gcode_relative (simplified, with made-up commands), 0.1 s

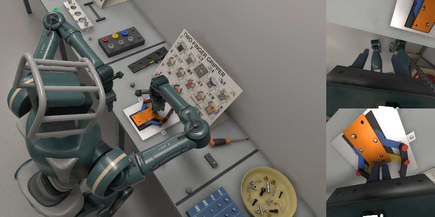R 444 -74 849, 0 0 -100, 56 83 0, 8. L 286 83 906, 0 0 -100, -26 -97 0, 65. Base. Camera -167 -463 1995, 47 27 -84, 65 -75 13

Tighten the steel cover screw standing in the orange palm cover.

T1 G91 G1 X0.0 Y0.0 Z0.0 A0.1 B0.1 C-12.6 S5.5
